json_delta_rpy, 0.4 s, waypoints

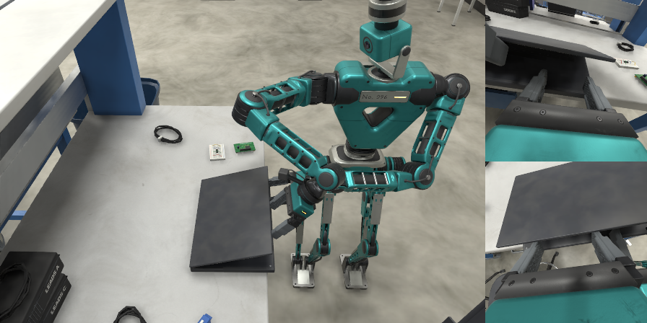R 470 -356 76, 1 -63 -78, -100 -2 0, 94. L 325 -367 32, 2 -97 -24, -100 -2 0, 71. Camera 1136 -420 870, -75 -3 -66, -3 100 -1

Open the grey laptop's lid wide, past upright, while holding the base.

{"right": {"position": {"x": 1.2, "y": -50.9, "z": 91.0}, "rotation": {"roll": -1.8, "pitch": -0.1, "yaw": 0.0}}, "left": {"position": {"x": 0.1, "y": 0.2, "z": -6.9}, "rotation": {"roll": 0.6, "pitch": -0.1, "yaw": 0.0}}}
